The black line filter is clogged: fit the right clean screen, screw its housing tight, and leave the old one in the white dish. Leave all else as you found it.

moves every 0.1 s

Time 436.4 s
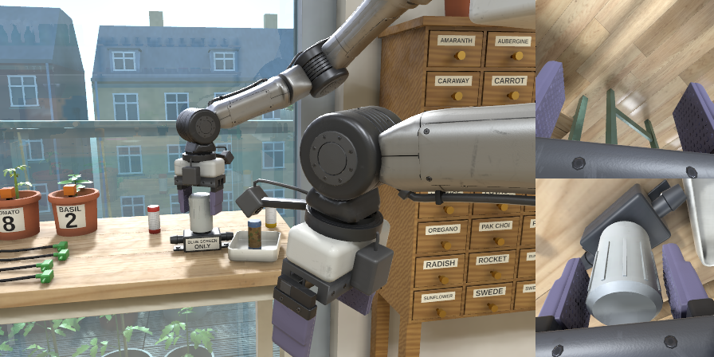C511 R461561477500600500597500477060e529485512 L510556349489598517569495572094e580498292

R500500500500445500500
R500499500500445500500
R500500500500445500500
R500500500500444500500
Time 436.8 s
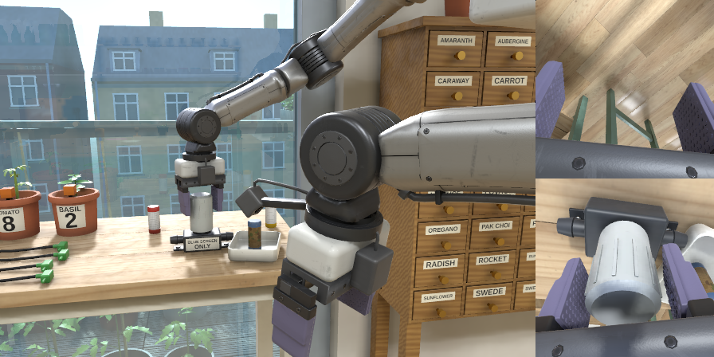C511 R461561477500600500583500556060e526480513 L510556349489598517569495572094e580498292

R500500500500444500500
R500499500500444500500
R500500500500445499500
R500500500500447499500
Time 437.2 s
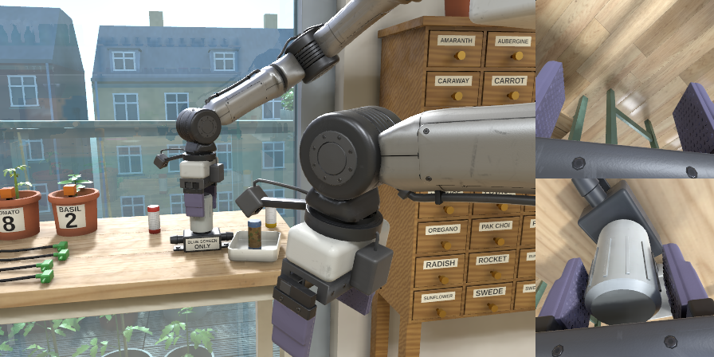C511 R462561477500600500514500599060e524477514 L510556349489598517569495572094e580498292

R500500500500454500500
R500500500500464500500
R500500500500480500500
hold
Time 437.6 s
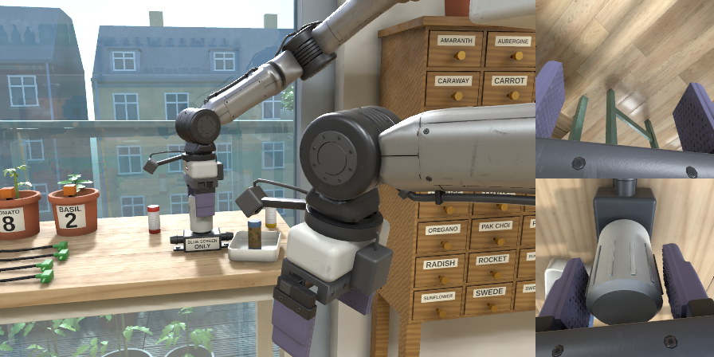C511 R462561477500600500462500592060e523475514 L510556349489598517569495572094e580498292

hold
R500500500499500500460
R500500500499500500460
R500500500500500500460
